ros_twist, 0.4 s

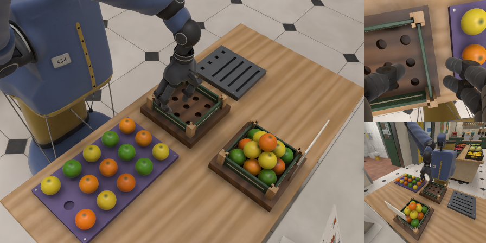R 599 81 127, 0 -7 -100, -20 -98 7, 57, tips 0 -41 176, 15 39 178, -15 39 178. Base. Camera 1067 -513 945, -37 51 -77, 74 66 8

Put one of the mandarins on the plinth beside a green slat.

twist: {linear: {x: 0.000, y: 0.001, z: 0.000}, angular: {x: 0.00, y: 0.00, z: 0.00}}
gripper: {position: 0.058}
thumb: {thumb_x: 0.000, thumb_y: 0.000, thumb_z: 0.000}
index: {index_x: 0.000, index_y: 0.000, index_z: 0.000}
middle: {middle_x: 0.000, middle_y: 0.000, middle_z: 0.000}
cmd_vel: {linear: {x: -0.024, y: -0.069}, angular: {z: -0.264}}
